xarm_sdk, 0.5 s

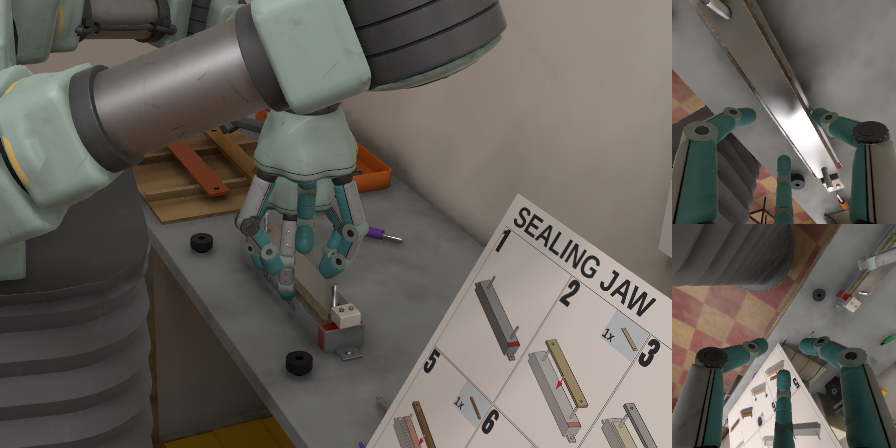R 353 -74 199, 0 0 -100, 97 24 0, 41, tips 0 -29 146, 25 14 146, -25 14 147. L 398 162 51, -1 1 -100, 98 19 -1, 72, tips 0 44 147, 38 -22 147, -39 -22 146. Base. Camera 132 -972 688, 24 86 -44, 97 -25 4
right.set_servo_cartesian([352.5, -73.7, 199.3, -180.0, -0.3, 104.0])
right.set_gripper_position(248)
right.move_thumb(0.0, -29.1, 146.5)
right.move_index(25.0, 14.3, 146.4)
right.move_middle(-24.6, 13.9, 146.7)
left.set_servo_cartesian([397.8, 162.4, 50.7, -179.5, -0.6, 100.8])
left.set_gripper_position(432)
left.move_thumb(0.0, 43.8, 146.9)
left.move_index(38.1, -21.9, 146.7)
left.move_middle(-38.7, -22.2, 146.5)
base.move(0.0, 0.0, 0.0)

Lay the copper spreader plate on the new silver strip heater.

right.set_servo_cartesian([352.5, -73.8, 199.4, -180.0, -0.2, 104.0])
right.set_gripper_position(247)
right.move_thumb(0.0, -29.2, 146.5)
right.move_index(24.7, 13.7, 146.2)
right.move_middle(-24.8, 13.9, 146.2)
left.set_servo_cartesian([388.8, 207.9, 86.3, -179.9, -0.4, 100.8])
left.move_thumb(0.0, 43.6, 146.9)
left.move_index(37.9, -22.0, 146.0)
left.move_middle(-38.7, -22.6, 146.7)
base.move(-0.1, 0.1, 0.0)
